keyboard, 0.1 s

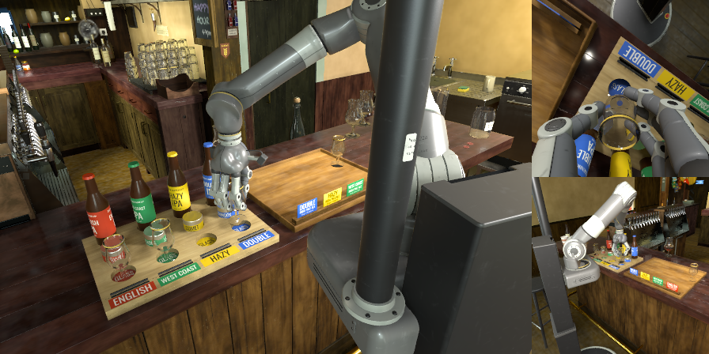R -105 506 852, 1 100 0, -44 0 -90, 50, tips 0 -38 176, 30 14 178, 0 35 178, -30 19 178. Base. Camera 622, -2 46 89, 100 4 0

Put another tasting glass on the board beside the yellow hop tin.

> a19 r1 s15 q3 x14
